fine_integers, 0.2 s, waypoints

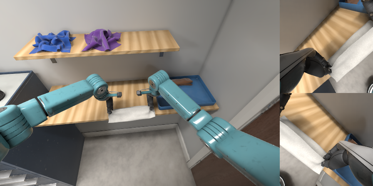R 526 -116 43, -38 0 -93, 93 -1 -38, 0, tips 14 42 125, 21 49 125, 4 47 126. L 528 104 44, -38 1 -93, -93 1 38, 0, tips 15 -41 124, 22 -49 125, 5 -46 125. Base. Camera 124 -9 612, 67 -8 -74, -12 -99 0
52630,-11608,4305,-20147,-20025,3913,0,1424,4214,12455,2118,4938,12535,429,4714,12578,52822,10378,4354,20026,-20224,-3972,0,1456,-4139,12433,2185,-4904,12529,488,-4602,12523,0,0,0

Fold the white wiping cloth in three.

53815,-11645,3203,-19847,-19715,4429,0,1791,6903,11224,1893,3068,11664,517,3808,12034,53948,10397,3254,19693,-19902,-4427,0,1849,-6802,11201,1859,-2942,11571,493,-3777,12022,22,-23,-3
